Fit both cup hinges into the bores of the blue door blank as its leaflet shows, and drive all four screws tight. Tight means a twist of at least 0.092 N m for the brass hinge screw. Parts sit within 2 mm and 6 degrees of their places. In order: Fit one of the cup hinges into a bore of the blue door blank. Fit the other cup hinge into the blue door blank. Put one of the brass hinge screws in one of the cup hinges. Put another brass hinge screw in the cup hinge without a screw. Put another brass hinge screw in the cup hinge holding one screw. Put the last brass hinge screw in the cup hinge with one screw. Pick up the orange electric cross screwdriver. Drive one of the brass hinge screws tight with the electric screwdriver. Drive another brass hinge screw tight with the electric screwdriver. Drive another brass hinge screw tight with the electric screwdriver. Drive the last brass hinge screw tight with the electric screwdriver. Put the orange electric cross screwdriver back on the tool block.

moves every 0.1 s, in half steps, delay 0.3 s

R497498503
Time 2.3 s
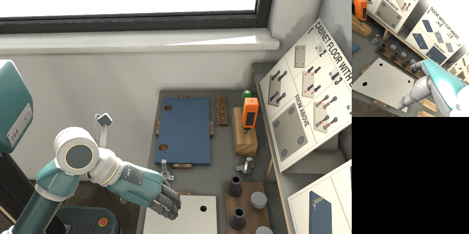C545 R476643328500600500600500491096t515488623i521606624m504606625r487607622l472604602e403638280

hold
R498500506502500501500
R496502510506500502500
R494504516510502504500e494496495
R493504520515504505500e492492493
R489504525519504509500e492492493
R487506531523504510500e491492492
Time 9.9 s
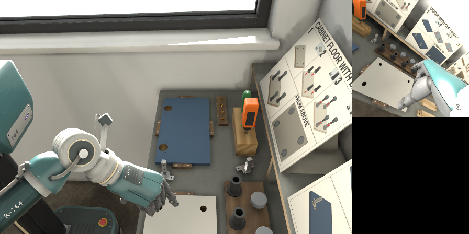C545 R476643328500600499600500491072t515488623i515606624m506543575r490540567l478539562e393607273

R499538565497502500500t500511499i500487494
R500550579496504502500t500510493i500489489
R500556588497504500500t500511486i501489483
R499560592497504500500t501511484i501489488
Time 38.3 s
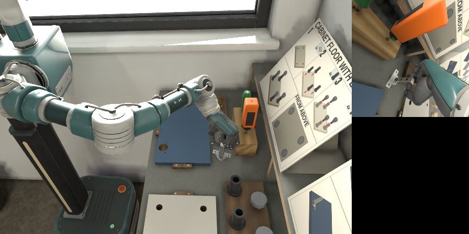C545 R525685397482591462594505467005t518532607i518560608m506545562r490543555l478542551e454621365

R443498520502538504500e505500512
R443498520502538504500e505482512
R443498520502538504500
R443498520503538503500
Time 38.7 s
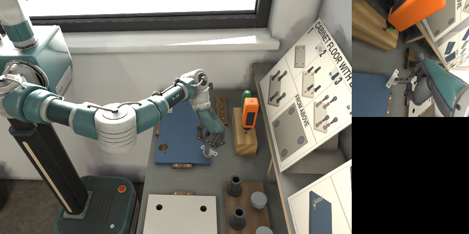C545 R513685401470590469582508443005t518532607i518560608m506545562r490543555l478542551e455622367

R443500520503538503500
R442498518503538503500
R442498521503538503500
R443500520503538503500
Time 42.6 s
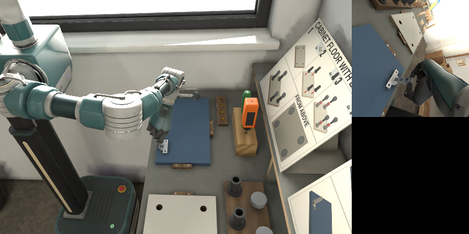C545 R471693419461592500499500400005t518532607i518560608m506545562r490543555l478542551e458621376

hold
R499502502498502499500
R497504503e502490504
R499504504500502500500e503486508
R500504503
R499506502
R499506502
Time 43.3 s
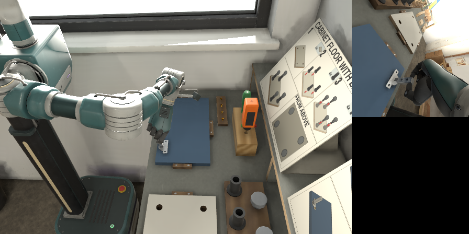C545 R471693419461592500498499400005t518532607i518560608m506545562r490543555l478542551e458620376

hold
R499504502t500505498i502492496
Rt500502500i500497499
Rt500499500i500501500
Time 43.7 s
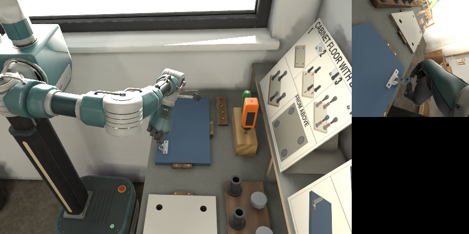C545 R471694419461592500498499400005t517532607i518560608m506545562r490543555l478542551e458620377

hold
Rt501498500i500502500
Rt500497500i499502500
Rt500494500i499507500m500499502r500499501l500499501
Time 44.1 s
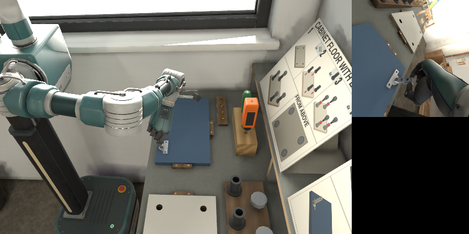C545 R471694419461592500498499400006t517532607i518560608m506545562r490543555l478542551e458620377

Rt499492499i499509499m500499505r500499502
Rt499495500m500500506r500498506l501498505
Rm500500506r500499504l501499503
Rm500500506r500499506l501499505
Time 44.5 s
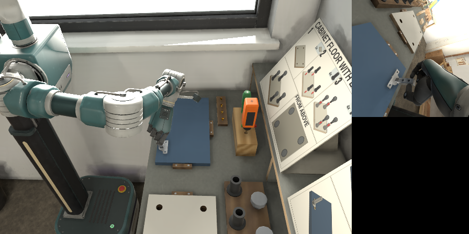C545 R471695419461592500498499400012t517528607i517564609m506545563r490543556l478542551e458620377

Rm500499505r500499505l501499504
Rl501499504
Rr500500502l500500502
Rr500500501
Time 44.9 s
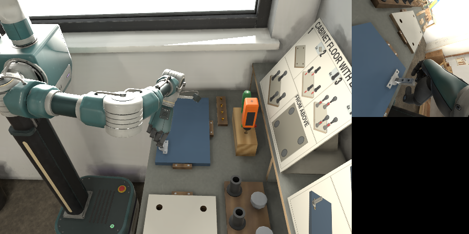C545 R471695419461592500498499400020t516523607i517571608m506544571r490541561l478540555e458620377

R499496502
R499488502
R499478502
R497470503e501432520
R499466504t501503499i500497500e500418527
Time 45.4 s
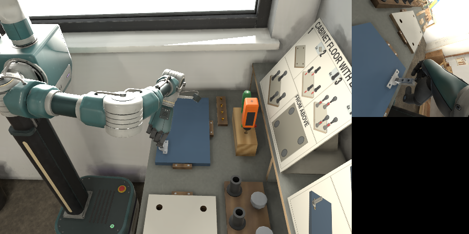C545 R471695419461592500498499400020t516523607i517571608m506543574r490540566l478539559e458620377

R509464511500492497500t501505499i501495500
R520472517500482497500t501505500
R530486526500472497500i500495500
R539500534500464494500i500495500
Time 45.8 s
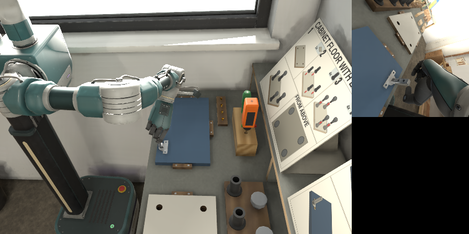C545 R471689420461592500498500400019t516523607i517570608m506543574r490540566l478539559e458609379

R544508538500460494500t500501500
R544508538501460496500t500502500
R542508537502462494500t500502500
R544508535502462494500t500501499i500497499
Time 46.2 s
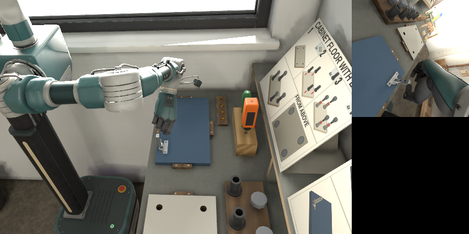C545 R477686424464593494516500401010t517528607i518564608m506543574r490540566l478539559e459606386

R544508535502462494500t500501500i500500501e501494533
R545508537502462494500t500502499i500499499
R544508538504460493500t500501500i500501500
R542510537505460494500e502514513
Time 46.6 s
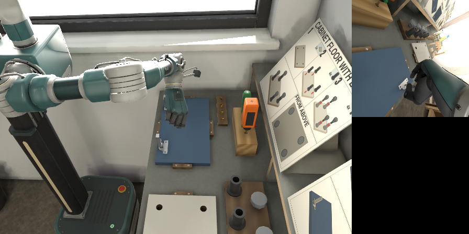C545 R486687430469594486540500409008t517530607i518562608m506543574r490540566l478539559e460607394

R542508537504462495500e503526505
R542508537504462495500e504536501
R541510538505462497500e503532497
R539510537505462497500e502536494
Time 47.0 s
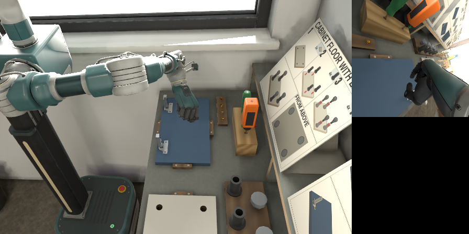C545 R498690438478595480568500426006t517532606i518562607m506543574r490540566l478539559e460607399

R538510538505460497500e503536497
R538510541507460495500e501528498
R538508541507462495500e503532500
R535510541505462497500
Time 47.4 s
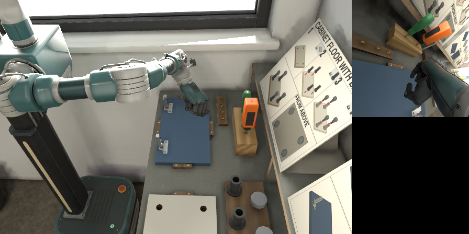C545 R507692446486596477585500448006t517532606i518562607m506543574r490540566l478539559e461614399

R535512541507462498500
R536510544507460498500e498546499
R533510544507460498500e497558495
R531512543506462500500e495558503
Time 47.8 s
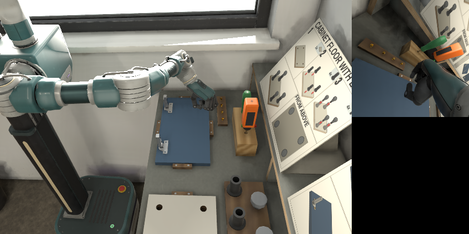C545 R516694454494597478597500474006t517532606i518562607m506543574r490540566l478539559e461620400

R530512548506462500500e492556512
R529514549507462501500e491552516
R527514548507462501500e491536519
R527512548507462501500
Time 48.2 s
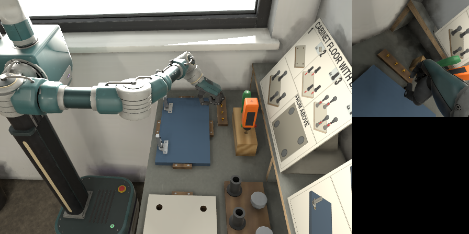C545 R524696464501598481600500503006t517532606i518562607m506543574r490540566l478539559e461629400

R526512549507460501500
R527512548507460501500
R526514546507462501500
R523518541506466502500
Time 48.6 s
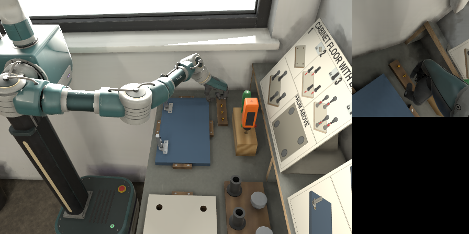C545 R531699474504599485595501531006t517532606i518562607m506543574r490540566l478539559e459637405

R513520525504478501500
R502522510503490500500
hold
hold
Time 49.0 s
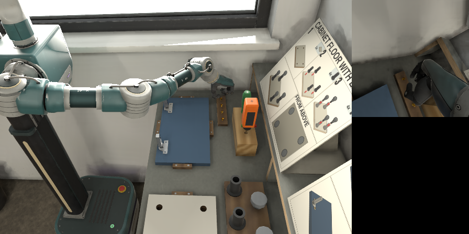C545 R537702483506599490583501556006t517532606i518562607m506543574r490540566l478539559e457640416

hold
R497500500
hold
hold
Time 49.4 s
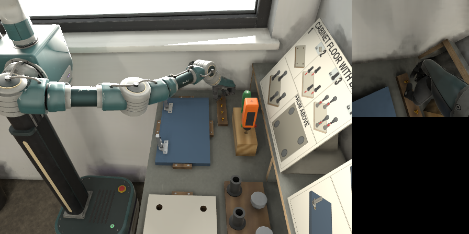C545 R538705485506599491580500559006t517532606i518562607m506543574r490540566l478539559e456642419

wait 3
R497498497
hold
hold
R496498499
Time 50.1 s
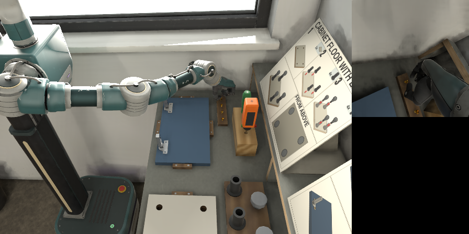C545 R538705485506599491581500559006t517532606i518562607m506543574r490540566l478539559e456642419

hold
hold
R495502503
R493508505501498498500
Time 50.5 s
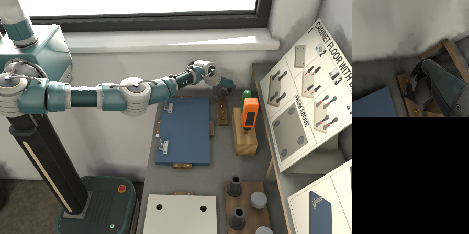C545 R538705485506599491581500559006t517532606i518562607m506543574r490540566l478539559e456642418

R493510505
R496510502
R497506500
hold
R496500499
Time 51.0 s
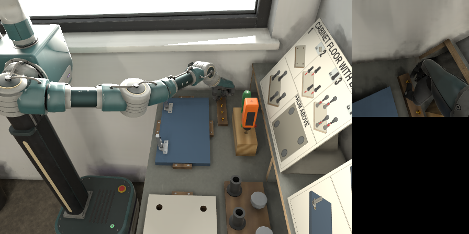C545 R537707485507599492580499560006t517532606i518562607m506543574r490540566l478539559e456643418

Rt500502500i500498500
Rt500505500i500495500
hold
Ri500495500
